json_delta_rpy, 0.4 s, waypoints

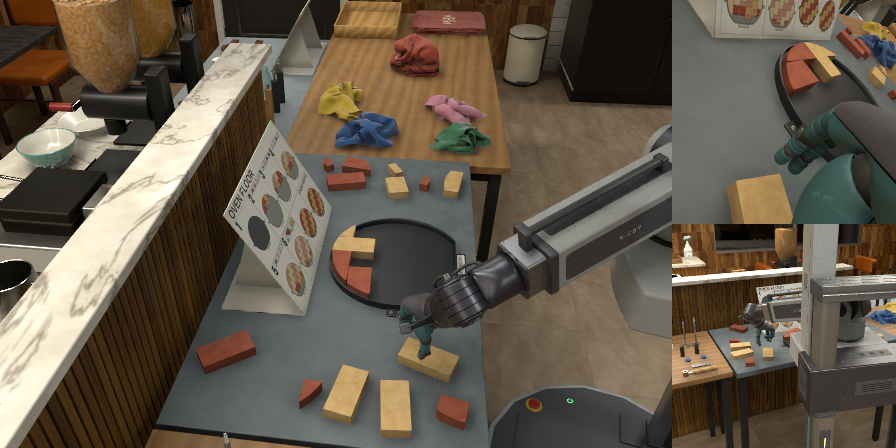R 475 269 873, 2 1 -100, 62 -78 1, 57, tips 15 12 122, 23 83 123, 7 84 123, -8 31 79, -18 32 70. Base. Camera 311 1068 1745, 30 -75 -59, -93 -36 -2

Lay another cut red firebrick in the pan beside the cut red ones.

{"arm": {"position": {"x": -83.7, "y": 75.4, "z": -5.4}, "rotation": {"roll": -0.5, "pitch": 1.1, "yaw": -29.1}, "thumb": {"thumb_x": 0.0, "thumb_y": -0.2, "thumb_z": 0.0}, "index": {"index_x": 0.0, "index_y": 0.2, "index_z": 0.0}, "middle": {"middle_x": 0.0, "middle_y": 0.2, "middle_z": 0.0}, "ring": {"ring_x": 0.0, "ring_y": -0.1, "ring_z": -0.2}, "little": {"little_x": -0.2, "little_y": 0.3, "little_z": 0.3}}, "base": {"forward": 0.1, "left": 0.1, "turn_left": 0.0}}
